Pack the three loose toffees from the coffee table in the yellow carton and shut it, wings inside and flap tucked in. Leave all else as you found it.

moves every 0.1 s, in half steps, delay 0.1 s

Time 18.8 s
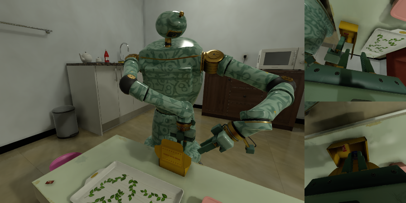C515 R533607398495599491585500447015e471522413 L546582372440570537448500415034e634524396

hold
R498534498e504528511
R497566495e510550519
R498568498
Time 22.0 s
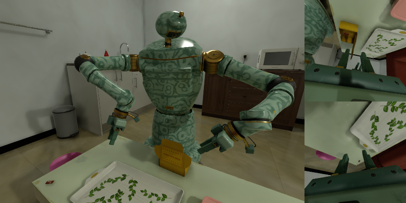C515 R442591396462591485539502408042e411499433 L547582372440571537448500415034e634524396

R410534462496512507500
R412536462496512507500
R413536460496512507500
R413536460497512505500
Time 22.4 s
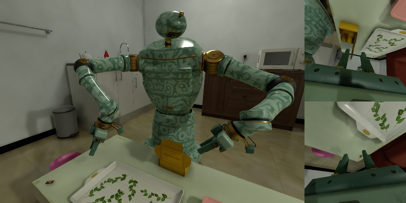C515 R422599387456589488530502405042e409504435 L547582372440571537448500415034e634524396

R413536460495512505500
R413534460494512507500
R413534458496512507500
R415536459497512505500
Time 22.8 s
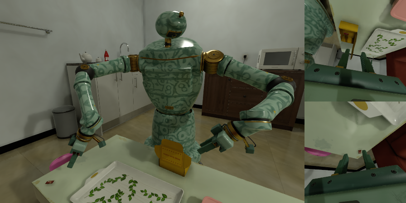C515 R402607379451586491521501402042e411512435 L547582372440571537448500415034e634524396

R420534462495510505500
R452520477495506503500
R485504493498502502500
hold
